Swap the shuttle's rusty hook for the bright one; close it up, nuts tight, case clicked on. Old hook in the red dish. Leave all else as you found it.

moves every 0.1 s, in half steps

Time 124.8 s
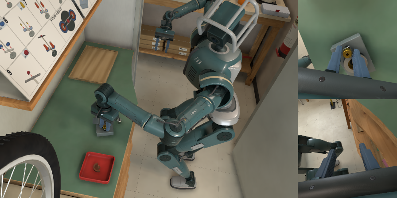C546 R545731571485557419402500519050e617683651 L478742434500600500408500538024e545701404

L500500500501392501500
L500500500500390500500e499496501
L500500500497390500500
L500500500499398501500
L500500500500432500500
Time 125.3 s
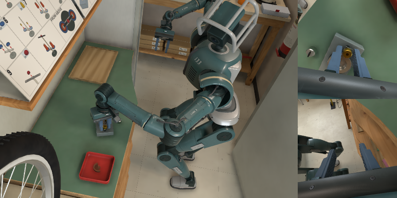C546 R545731571485557419402500519050e617683651 L478742434500600500415500447024e545701404

L500500500500472500500
hold
L500500500500500500476
hold
hold
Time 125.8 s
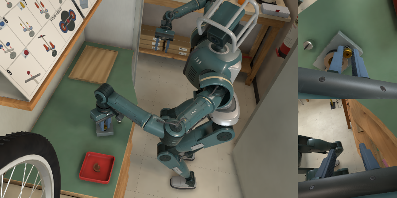C546 R545731571485557419402500519050e617683651 L478742434500600500423500436016e545701404

hold
L500500500500508500500
L500500500500544500500
L500500500500584500500
L500500500501606499500
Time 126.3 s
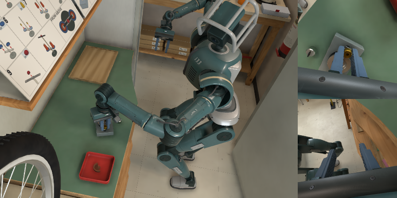C546 R545731571485557419402500519050e617683651 L478742434500600500411500453016e545702404

L500500500501610499500e500496500
L500500500501610499500
L500500500501608499500
L500500500501610499500
L500500500501610499500
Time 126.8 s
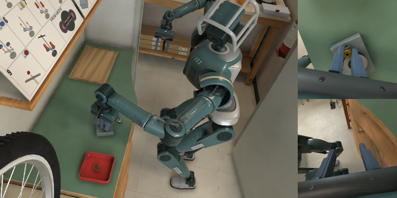C546 R545731571485557419402500519050e617683651 L478742434500600500417500555016e545701404

L500500500500612497500
L500500500500612497500
L500500500501610499500
L500500500500610500500e500496500
L500500500500610500500
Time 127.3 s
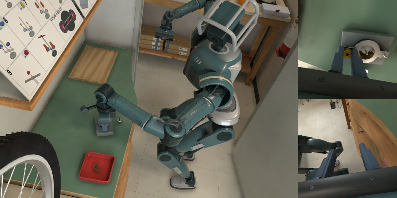C546 R545731571485557419402500519050e617683651 L478742434500600500499500600016e545702404

L500500500501612499500
L500500500501610499500
L500500500500610497500
L500500500500610500500
L500500500501612499500
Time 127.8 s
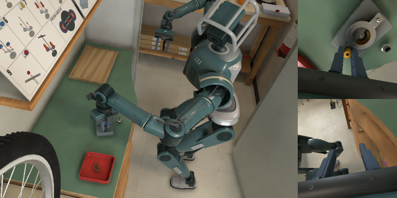C546 R545731571485557419402500519050e617683651 L478742434500600500583500556016e545702404

L500500500501612499500e499492501
L500500500501610499500
L500500500501610499500
L500500500500610497500
L500500500500610497500
